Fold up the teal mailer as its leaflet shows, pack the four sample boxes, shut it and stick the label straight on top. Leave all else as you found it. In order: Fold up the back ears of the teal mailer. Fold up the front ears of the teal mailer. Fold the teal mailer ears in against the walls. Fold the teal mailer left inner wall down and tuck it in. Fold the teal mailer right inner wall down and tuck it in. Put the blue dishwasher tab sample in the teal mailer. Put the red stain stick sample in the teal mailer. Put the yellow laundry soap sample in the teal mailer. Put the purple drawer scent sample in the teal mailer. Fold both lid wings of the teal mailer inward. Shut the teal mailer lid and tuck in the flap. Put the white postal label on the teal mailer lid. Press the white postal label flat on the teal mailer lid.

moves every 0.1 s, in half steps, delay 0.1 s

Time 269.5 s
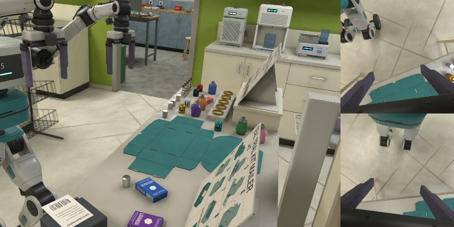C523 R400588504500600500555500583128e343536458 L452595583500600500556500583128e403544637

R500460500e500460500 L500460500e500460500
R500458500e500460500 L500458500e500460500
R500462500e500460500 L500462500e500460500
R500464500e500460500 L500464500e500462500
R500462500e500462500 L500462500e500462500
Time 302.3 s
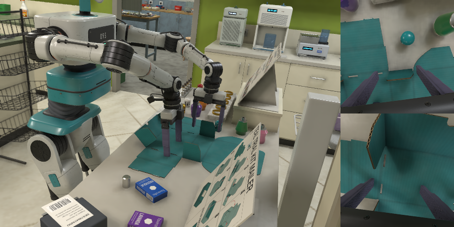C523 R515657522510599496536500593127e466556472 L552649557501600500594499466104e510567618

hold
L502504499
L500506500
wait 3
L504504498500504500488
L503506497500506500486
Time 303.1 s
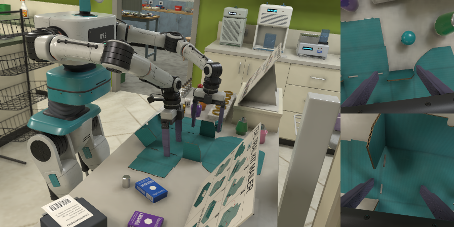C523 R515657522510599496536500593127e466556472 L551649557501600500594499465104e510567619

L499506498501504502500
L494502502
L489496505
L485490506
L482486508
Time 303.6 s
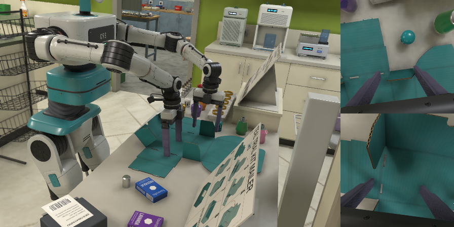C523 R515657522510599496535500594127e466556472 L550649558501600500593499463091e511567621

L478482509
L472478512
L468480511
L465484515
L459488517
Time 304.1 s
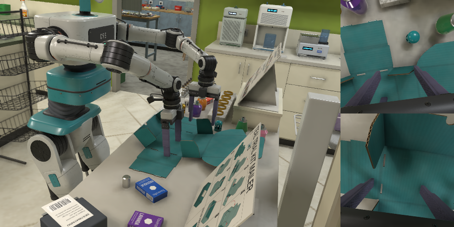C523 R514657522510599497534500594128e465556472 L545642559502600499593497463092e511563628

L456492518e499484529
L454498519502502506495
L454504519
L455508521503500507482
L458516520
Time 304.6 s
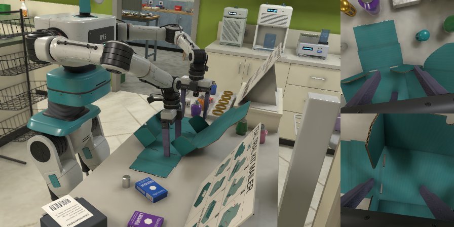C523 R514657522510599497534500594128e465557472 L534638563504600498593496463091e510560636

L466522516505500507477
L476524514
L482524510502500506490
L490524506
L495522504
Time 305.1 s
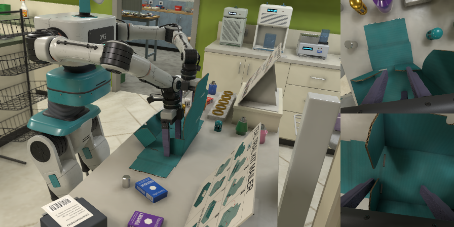C523 R514657522510599496534500594128e465557472 L527640566502600499593497463050e509561639

hold
hold
hold
R500516500
R503502501501500502470
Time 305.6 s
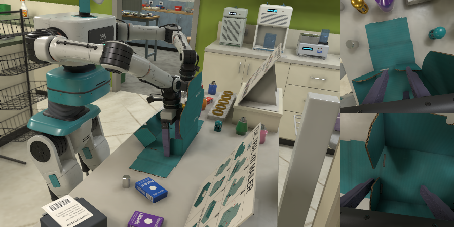C523 R514657522510599496534500594128e465557472 L527640567502600499593497463049e509561639

R500498494
R498496484500500500460 L501518502
R496496474500500500460
R491500469500500500460e486486478
R490502470500502500460
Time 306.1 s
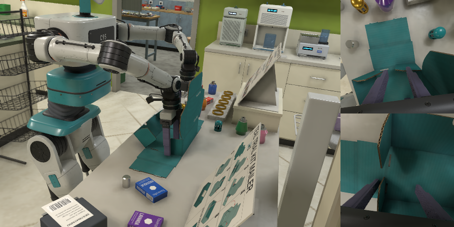C523 R513656517510599497533500594088e463555468 L527640567502600499593498463049e509560639

R490502470500502500460
R494504474500500500460
R497502482500500500460
R498502490498500501460
R501502497498500501460
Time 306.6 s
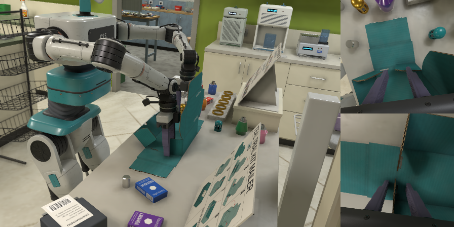C523 R511656511510599496534500594048e460554464 L527640567502600499593498463049e509560639

R503504501501500502460
R502506499501500502460 L501516502502500504504
R502516499 L497508503502498504500
R502522499 L490494506502498504513
R500522500500500500460 L477476512502496504500
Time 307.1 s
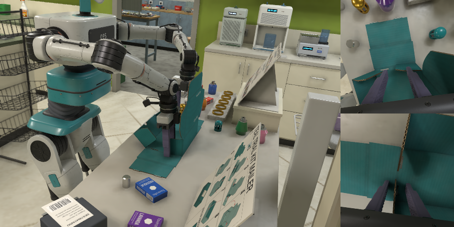C523 R511657512510599496534500594025e461555464 L526639567502600499593498463063e509560640

R497522497500500500475 L465464515502494504516
L452470520
L440486523501498502510
L448504520
R497522497 L462518514
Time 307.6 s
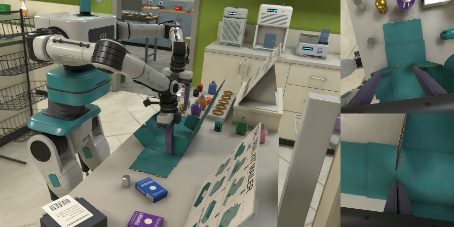C523 R511657512510599496535500594003e461555465 L512633572501600499594499466089e507558647

L483526505
L498524501e500502500
L504514498
hold
hold
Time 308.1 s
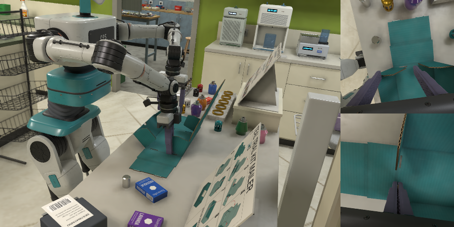C523 R511657512510599496535500594003e461555465 L510638573500600500594500466089e507559647

L502502499
hold
L505504496
L508506492500498500500
L513506490
L518504490
L520506492
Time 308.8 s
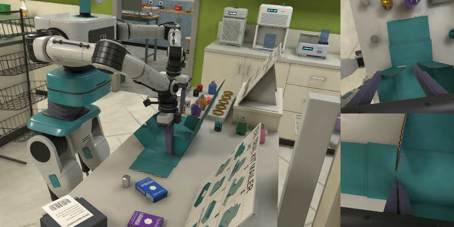C523 R511657512510599496535501594002e461555465 L512638572500600500594500467089e507559646

L523508493
L528508490
L532510489501500497487
L534514488
L535516490498500496471
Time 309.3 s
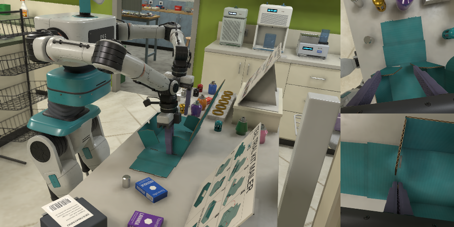C523 R511657512510599496535501594002e461555465 L518637570499600501594501467089e508559642

L529520492
L527522493498500496460
L515524494502500499474
L504528498503500503494
L503530501
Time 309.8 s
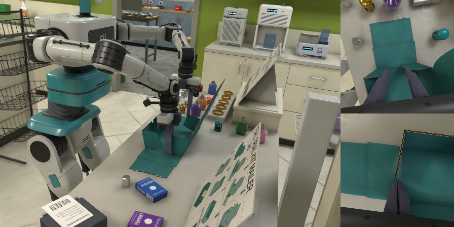C523 R511657512510599496535501594002e461555465 L524638567502600500594498467044e509560640

R497520497500496500530 L501532502
R497510497
R494502496
R494498496
R494498496500494500500
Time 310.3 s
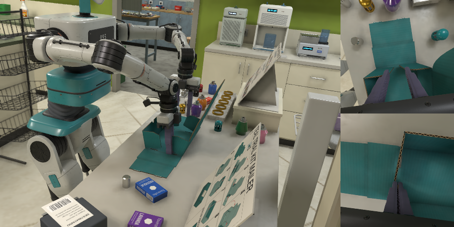C523 R511657511509599496535501594012e460555464 L524638567502600500594498467042e509560640

R500500500501496497500 L501524502
R497502503500498496500 L501520502
R491502504497500493500 L501516502
R487502505495500489500
R487502505495500489500e501486502 L503516501
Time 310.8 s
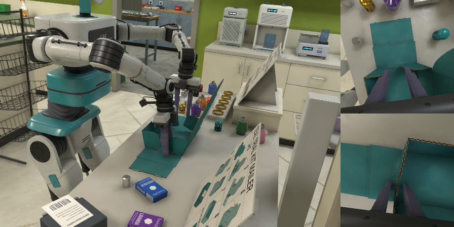C523 R508656512515599495533500594032e459553463 L524638567501600500594499467043e509560640

R491502504497500493500e501488502
R494502502498500496500
hold
hold
R502502499500500500468
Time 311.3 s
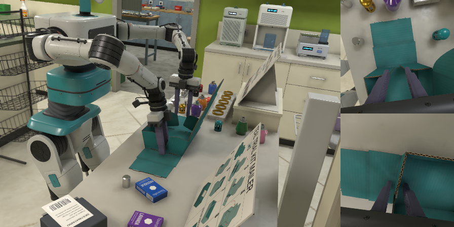C523 R506656512520598493533500594032e459551463 L524638567501600500594499467043e509560640

hold
hold
hold
hold
hold
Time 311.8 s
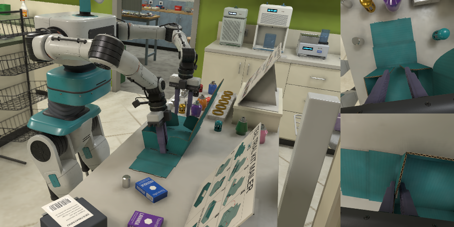C523 R506656512520598493533500594003e459551463 L524638567501600500594499467043e509560640

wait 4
R502504499
R502512499
R502520499
R502522499
hold
R500522496 L503516501501500502500
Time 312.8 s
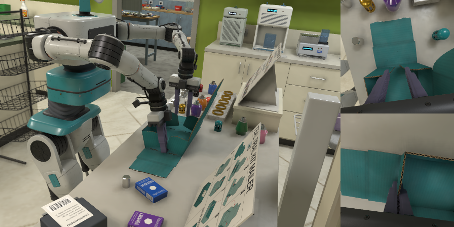C523 R506656513520598493533500594002e459552463 L524638567501600500594499467043e509560640

R500522496500500500500
R500520496500500500522
R500514496
R501506497 L503520501
R502504499
R503500501 L503522501501500502492
R503500501 L501524502
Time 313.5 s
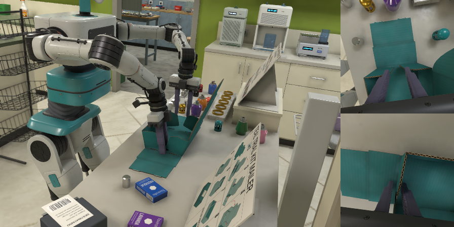C523 R506657513520598493533500594024e459552463 L524638567501600500594499467043e509560640

L501528502501500502483
L501530502
L501532502501500502478
L503526501
L501526502501500502493
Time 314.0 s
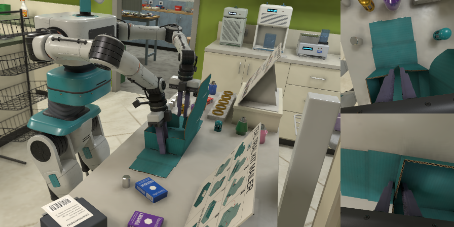C523 R506656513520598493533500594024e459552463 L524641567501600500594499467015e509561640

L501528502
R502502499500500500476 L501524502
L501524502
hold
hold
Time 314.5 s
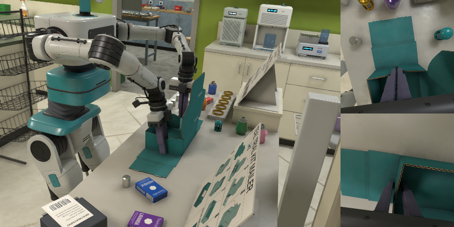C523 R506656513520598493533500594024e459552463 L524642567501600500594499467004e509561639

hold
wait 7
R503504501
R503512501
R502520499
R502522499 L501518502
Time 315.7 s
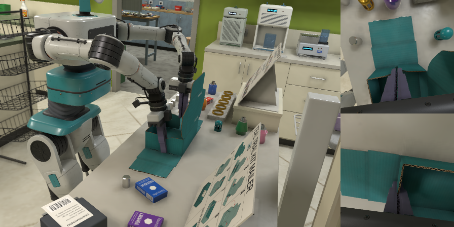C523 R506656513520598493533500594003e459552463 L524642567501600500594499467004e509562639

L501514502
L501508502
L501506502
L500506500
L500506500
hold
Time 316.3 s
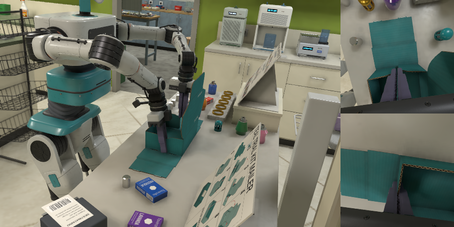C523 R506656513520598493533500594003e459552463 L524642567501600500594499467004e509561639

hold
L501496502498498501505
L503484507498494501507
L506472515499486503500
L508466525499474503500
L514468533494464502500
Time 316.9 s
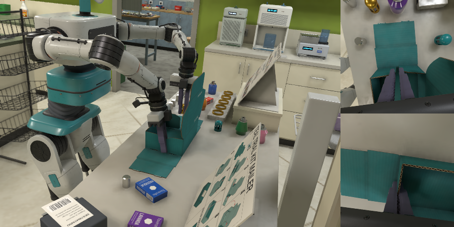C523 R506656513520598493533500594003e459552463 L525636571500600499598500478011e508559644

L517474541493456505497e483486553
L518482544492450508500e481490549
L521490545492446508500e478498552
L521492545492446508500e476502551
R501520497 L521492545491446510493e476502547
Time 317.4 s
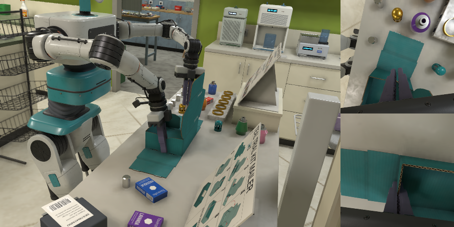C523 R506656513520598493533500594003e459552463 L529630583497599490597505525007e502557658

R500514496 L521494545492448512500e474502546
R501508497 L521494545492448512500
R501504497504500500500 L519498546493448514500
R501502497508500499500 L519502546491448515500
R499502498514500496500 L517508545491450515500
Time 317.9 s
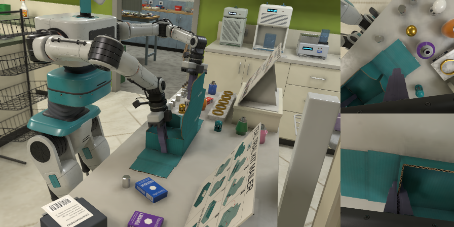C523 R507656513521598495533497594003e458552461 L535629596493598479571520568000e494559670

R500500500517500495500 L517510545492452516500
R498500501517500495500e474504468 L515516541492456516500
R500500500517500495500 L514526538492460516500
R500500500516500496500 L510534528493470514500
R499500498514500496500 L507540517493480509500
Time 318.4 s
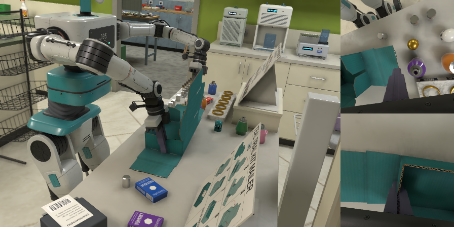C523 R507656513526596510532481593002e451554453 L538635606489594468536534587000e489562676

R499500498510500498500 L504536509495490504500
R500502500508502499500 L502526504
R498502501 L500514500500500500500
R498502501502500499500
hold
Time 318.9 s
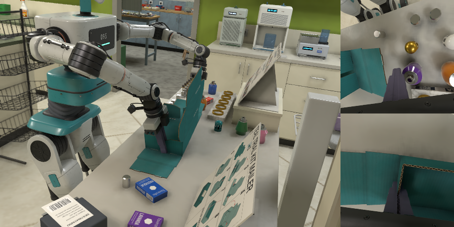C523 R506656512528595515532476592002e448555450 L539641607488593465531537588000e488564677

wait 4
L498498501
hold
hold
hold
L496500484
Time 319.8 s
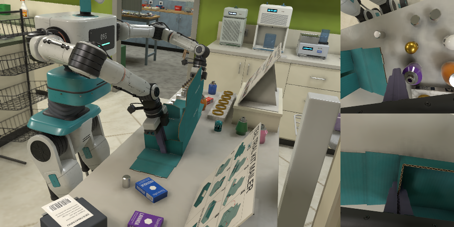C523 R506656512528595515532477592002e448555450 L538640607488593465531537588000e488564677

L490500472
R500500500501500502500 L490500470
R501502502498500501500 L490500476
R501502502493500503500 L493502483
R502500504487500505500 L493502483
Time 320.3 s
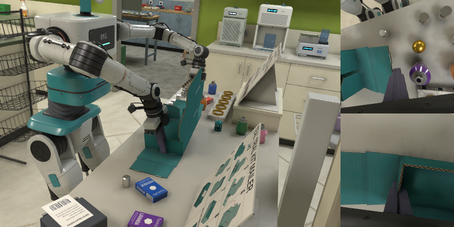C523 R506656512527596512532479592003e450554452 L536640602489593465531536588000e490564675

R502502506483500507500 L493502483498502501500
R503502507483500507500 L493502483
R502506506485500506500 L493496479
R502508506487500505500 L492486475
R500512504493500503500 L488476466
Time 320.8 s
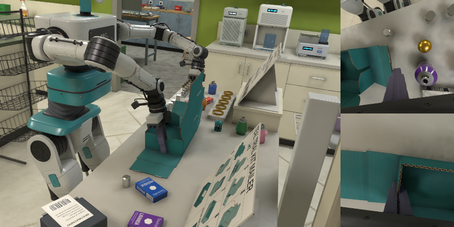C523 R506656512521598495533498594003e459552462 L535640598488593465531537588000e491564674

R499518503 L486468460498500501520e511484489
L485466459
L485470459496500502540
L487482458491500504540
L487494458487500505540
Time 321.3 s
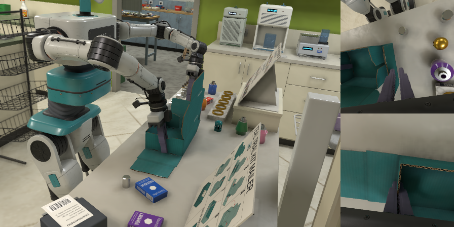C523 R507656513521598494533499595003e459552462 L531632587488592463531539587034e494562671

L486508456485500506539
R497518499 L484516452485502506500
L482518451489502505500
L483518453
L484516457
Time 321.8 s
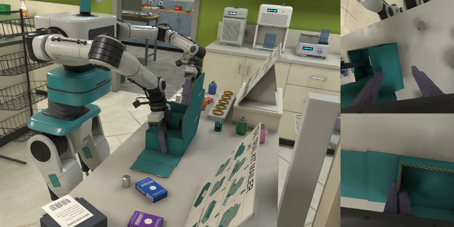C523 R507656513520598493533500595003e459552462 L527634574484586452529550581080e496565667

L487516464502500499491e516498476
L489516468
L491514467504500500482
L490516470508500499500
L491518473511502495497
